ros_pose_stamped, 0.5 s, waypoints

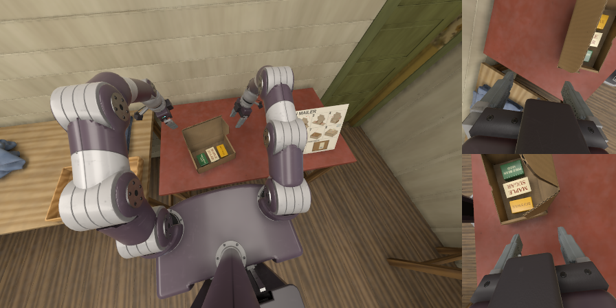R 551 -179 216, -1 40 -92, 99 13 5, 70. L 555 148 330, 29 -8 -95, -94 -22 -27, 94. Base. Camera 5 -15 907, 44 -11 -89, -24 -97 0
right_pose: {position: {x: 0.5513, y: -0.1786, z: 0.2160}, orientation: {x: -0.640, y: -0.741, z: -0.151, w: 0.137}}
right_gripper: {position: 0.0700}
left_pose: {position: {x: 0.5546, y: 0.1477, z: 0.3299}, orientation: {x: -0.767, y: 0.623, z: -0.140, w: 0.059}}
left_gripper: {position: 0.0940}
base: {forward: 0.0000, left: 0.0000, turn_left: 0.000}

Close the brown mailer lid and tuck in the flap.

right_pose: {position: {x: 0.5142, y: -0.1644, z: 0.1267}, orientation: {x: -0.605, y: -0.749, z: -0.171, w: 0.208}}
left_pose: {position: {x: 0.5830, y: 0.0264, z: 0.3319}, orientation: {x: -0.759, y: 0.625, z: -0.119, w: 0.140}}
base: {forward: 0.0001, left: -0.0001, turn_left: 0.000}
